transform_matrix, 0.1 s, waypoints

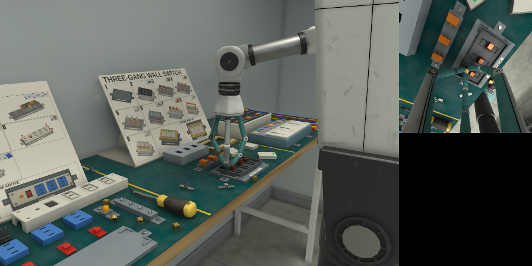R 412 -378 27, 0 0 -100, -100 0 0, 7, tips 0 -7 199, 11 6 200, -9 5 200. Base. Camera -28 354 359, 57 -77 -27, -80 -59 1
matrix: -0.004 -1.000 -0.004 0.412 -1.000 0.004 0.000 -0.378 0.000 0.004 -1.000 0.027; gripper: 0.007; thumb: 0.000 -0.007 0.199; index: 0.011 0.006 0.200; middle: -0.009 0.005 0.200
base: 0.000 0.000 0.000

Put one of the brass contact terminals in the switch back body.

matrix: -0.010 -1.000 -0.003 0.412 -1.000 0.010 0.002 -0.378 -0.002 0.003 -1.000 0.026; gripper: 0.000; thumb: 0.000 -0.005 0.199; index: 0.007 0.006 0.199; middle: -0.005 0.004 0.199
